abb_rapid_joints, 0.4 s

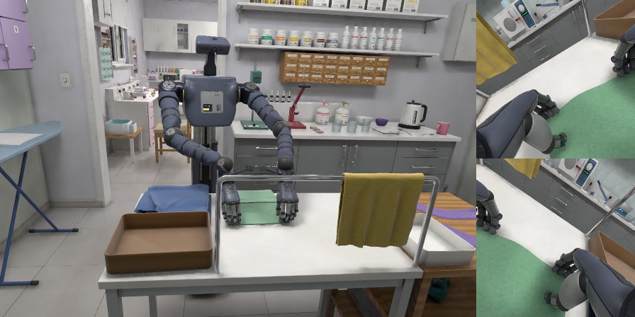R joints 56 3 -67 48 22 -52 63, 706 -17 18, 5 13 -99, 99 -14 4, 39, tips 15 20 125, 21 74 125, 4 75 125, -13 75 121, -27 77 109. L joints 59 20 -69 45 56 -37 23, 732 162 18, 2 -14 -99, -99 12 -3, 40, tips 14 -19 124, 21 -74 125, 4 -74 125, -13 -75 122, -28 -77 110. Torso joints 742. Base. Camera 1730 -333 614, -91 28 -31, 28 96 4
T_ROB_R: MoveAbsJ [56.1,3.4,-66.6,47.5,21.6,-52.1,62.9], vmax, fine, tool0;
T_ROB_R: g_MoveTo 39.4;
T_ROB_R: Set_thumb [14.6,19.8,124.6];
T_ROB_R: Set_index [20.6,73.7,125.3];
T_ROB_R: Set_middle [3.9,74.6,125.0];
T_ROB_R: Set_ring [-12.7,75.3,121.4];
T_ROB_R: Set_little [-27.4,76.9,109.1];
T_ROB_L: MoveAbsJ [59.3,19.7,-69.0,44.9,56.3,-37.1,22.6], vmax, fine, tool0;
T_ROB_L: g_MoveTo 39.8;
T_ROB_L: Set_thumb [14.3,-19.2,124.1];
T_ROB_L: Set_index [20.6,-73.9,125.2];
T_ROB_L: Set_middle [4.1,-74.2,125.2];
T_ROB_L: Set_ring [-12.7,-75.2,121.9];
T_ROB_L: Set_little [-27.7,-77.2,109.6];
Set_torso [741.7];
Set_base [0.0,0.0,0.0];

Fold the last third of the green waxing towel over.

T_ROB_R: MoveAbsJ [55.8,3.1,-66.7,47.2,21.4,-51.9,63.1], vmax, fine, tool0;
T_ROB_R: g_MoveTo 28.5;
T_ROB_R: Set_thumb [14.6,25.9,124.7];
T_ROB_R: Set_index [20.6,68.7,125.3];
T_ROB_R: Set_middle [3.9,69.2,125.2];
T_ROB_R: Set_ring [-12.7,70.3,121.4];
T_ROB_R: Set_little [-27.4,71.9,109.1];
T_ROB_L: MoveAbsJ [58.8,19.7,-69.0,45.0,56.2,-36.8,22.8], vmax, fine, tool0;
T_ROB_L: g_MoveTo 31.8;
T_ROB_L: Set_thumb [15.3,-23.2,124.1];
T_ROB_L: Set_index [20.6,-69.9,125.2];
T_ROB_L: Set_middle [4.1,-69.2,125.2];
T_ROB_L: Set_ring [-12.7,-69.2,121.9];
T_ROB_L: Set_little [-27.7,-74.2,109.6];
Set_base [-0.1,0.0,0.0];
